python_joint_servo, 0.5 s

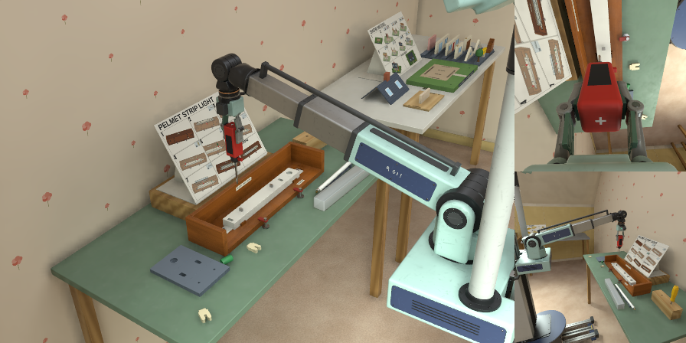R joints 2 105 152 161 0 -105 93, 794 -27 324, -1 0 -100, -100 8 1, 41. Torso joints 661. Base. Camera -223 1178 1107, 53 -68 -50, -81 -59 -5
arm.servo_j([0.037, 1.834, 0.152, 0.161, 0.000, -1.841, 1.616])
arm.gripper.move(0.041)
torso.move(0.661)
base.move(0.000, 0.000, 0.000)

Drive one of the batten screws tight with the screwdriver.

arm.servo_j([-0.100, 1.749, 0.140, 0.149, 0.006, -1.755, 1.753])
arm.gripper.move(0.032)
